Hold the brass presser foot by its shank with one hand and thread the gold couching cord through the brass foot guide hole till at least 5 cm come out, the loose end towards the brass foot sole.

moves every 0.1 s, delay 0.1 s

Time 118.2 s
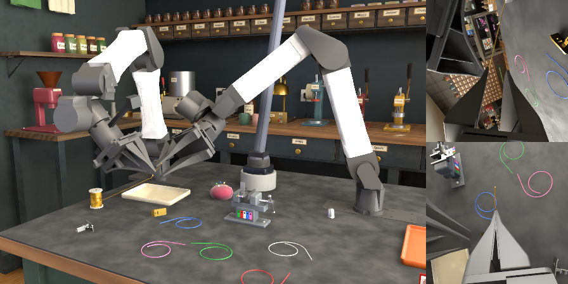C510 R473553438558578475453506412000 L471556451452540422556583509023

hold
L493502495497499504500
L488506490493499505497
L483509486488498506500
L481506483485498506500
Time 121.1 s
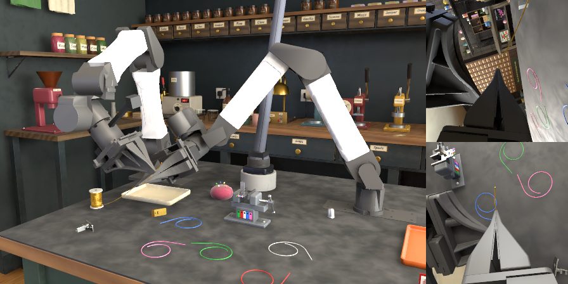C510 R473553438558578475453507412000 L460561443452523415550587495000

hold
hold
hold
hold
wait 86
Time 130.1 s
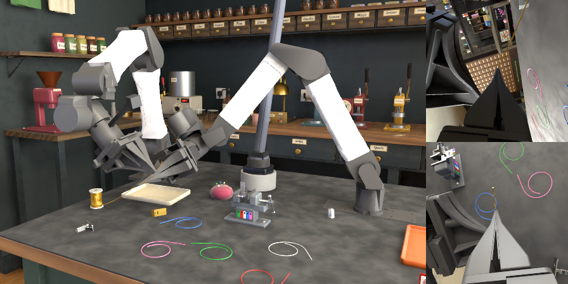C510 R473553438558578475453507412000 L460561443452522415550587495000

hold
L500498500
L501497499500500500516
hold
hold
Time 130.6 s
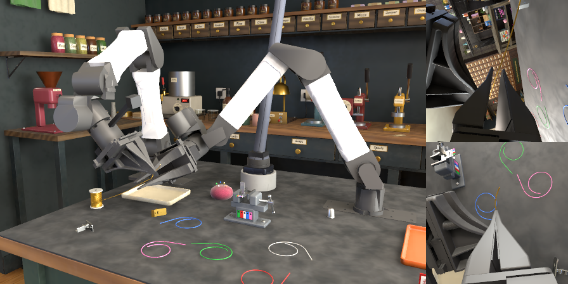C510 R473553438558578475453507412000 L460561442452522415550587495016

hold
L501499500500501500503
L503498502
L505497505500501500505
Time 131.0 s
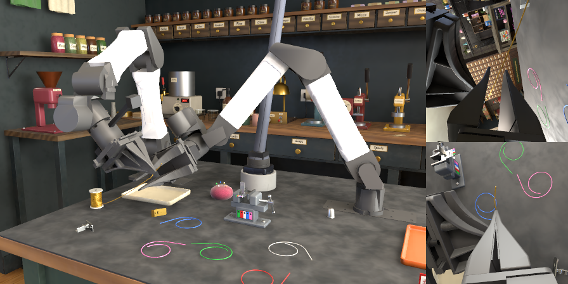C510 R473553438558578475453507412000 L461560442452522415550587495019

R498501501 L506494510
R495503503 L508492513500500501503
R490505506 L510492515
R487506508 L513494514
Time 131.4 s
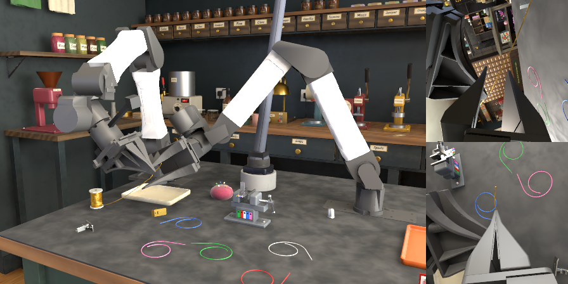C510 R472553439557578475452507412000 L462559445451522416549587494027

R485505507 L512495512
R487503506 L511497508
R491502504
hold
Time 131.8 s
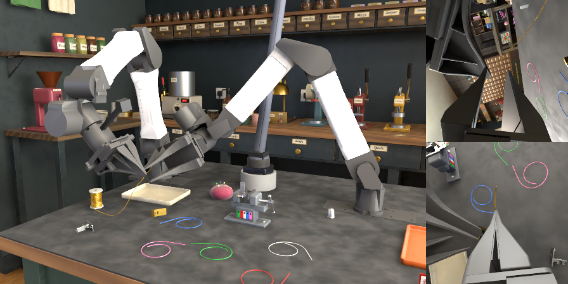C510 R466555440557578475451507413000 L464557450451522416549587495027

L505499499
hold
L503499499500499499500
R498500500501499499500 L501502500504500496500
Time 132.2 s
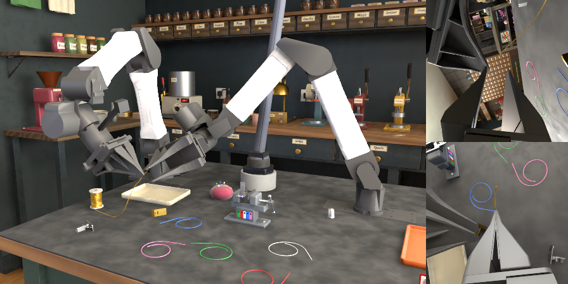C510 R466555440557578475452507412000 L465557450451523416549587495027

R495501499502499499500 L500505502508501491500
R491502497503500500500 L501508506514503486500
R488503497505500500500 L505515509518504480500
R487504497506500501500 L511522511521505476500
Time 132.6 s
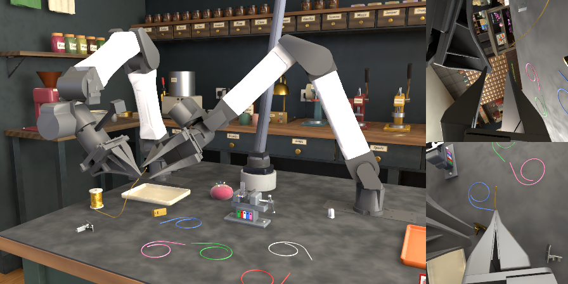C510 R464555439557578476452508413000 L463556450451529418552585499027

R487504498506500502500 L516526512523505472500
R487505499507500502500 L520528514525505471500
R487505499507500502500 L521527516525505470500
R486506499507500502500 L523526517526505470500
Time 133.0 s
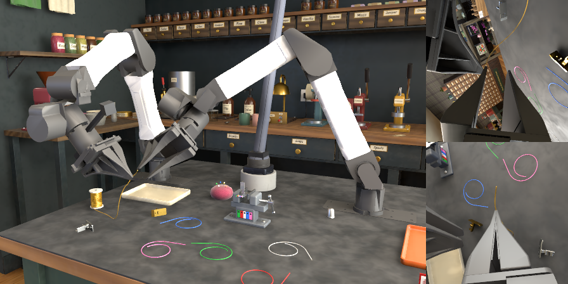C510 R460556437557580479451512414000 L462558452455552428567573512027

R486506499507500502500 L524524518526505470500
R486506500508500503500 L524525518526504470500
R486505499508500503500 L524525518527504471500
R487505499508499503500 L524528517527504471500
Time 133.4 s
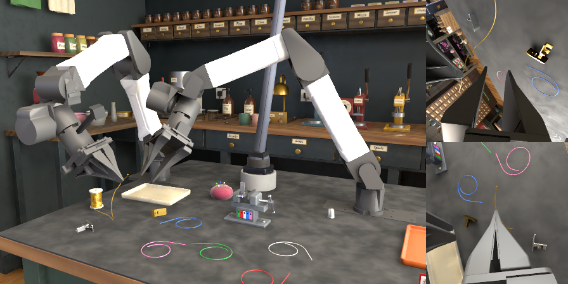C510 R456557436555581482450515415000 L464561455467575443582553522027

R487505500508499502500 L524530516527504472500
R488505501507499502500 L522531515525504474500
R490505502506500502500 L520529514523504477500
R492504502505500502500 L518524512519504481500
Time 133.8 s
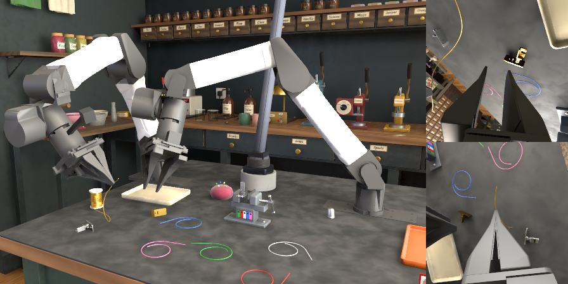C510 R452558434554583486449519416000 L466569457484591462591529530027

L515518510515503485500
R496503502504499501500
hold
hold
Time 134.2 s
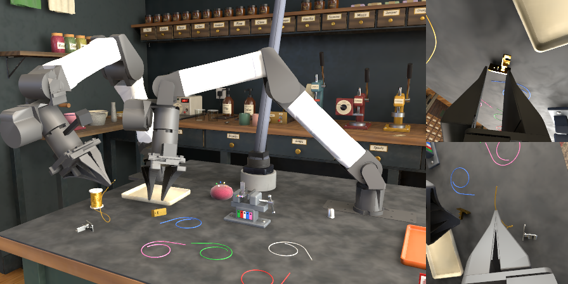C510 R450558434553584489449521417000 L469574459495597475594513532027

hold
L504506503504499497500
L504509503507496497500
L505513503509493497500
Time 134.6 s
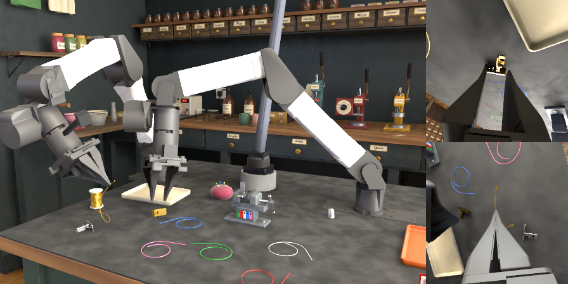C510 R450558434553584490449522417000 L470574460497597477594510532027

L505515504510491497500
L503516504
L499516504506494499500
L496514503
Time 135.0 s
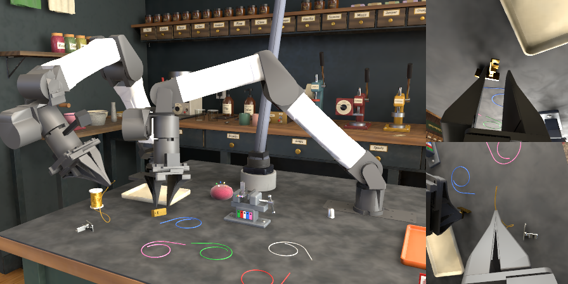C510 R450558434553584490449522417000 L472578460502599484592504538027

L495512502
hold
hold
hold
L497505501501499501473
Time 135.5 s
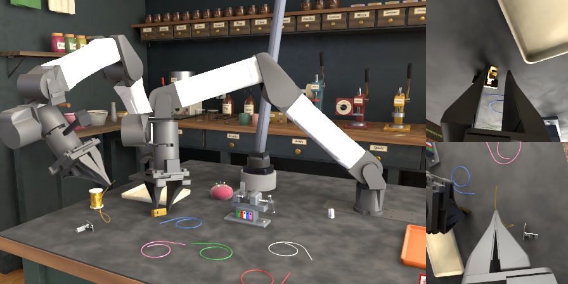C510 R450558434553584490449522417000 L471580460503599486592503539027

hold
L495504500
hold
L493502499
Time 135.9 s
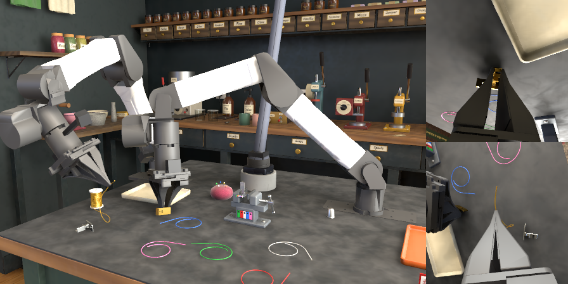C510 R450558434553584490449522417000 L472581461504599487592501539010

L494498499
L495492499
L495486499
L495480499
L498477499
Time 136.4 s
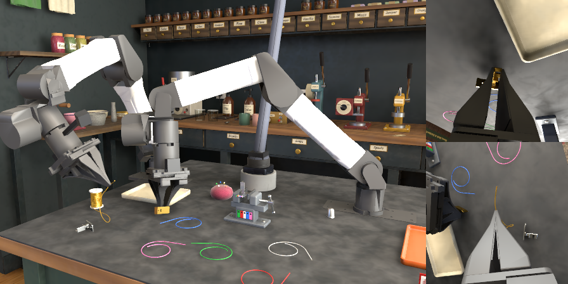C510 R450558434553584490449522417000 L471579461502599487592503539010

L502479499
L504484499
L505489499
hold
